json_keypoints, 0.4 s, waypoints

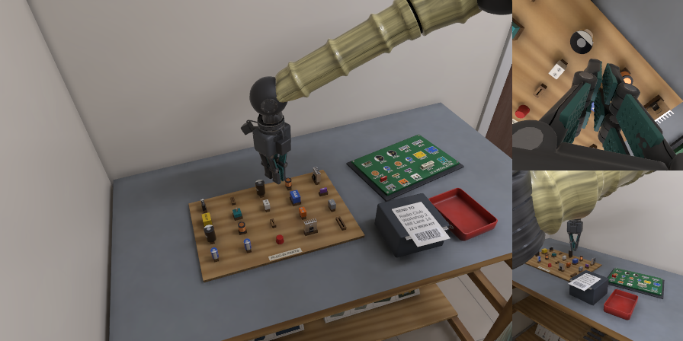R 794 -128 92, 1 0 -100, 9 -100 0, 5. Base. Camera 170 311 766, 65 -40 -65, -59 -80 -9
{"arm": {"points": [793.3, -127.8, 211.5, 792.7, -115.8, 91.5, 795.0, -140.5, 91.6]}, "base": [0.0, 0.0, 0.000]}

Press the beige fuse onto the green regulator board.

{"arm": {"points": [734.5, -234.3, 211.7, 728.9, -226.7, 91.6, 739.7, -243.6, 91.7]}}
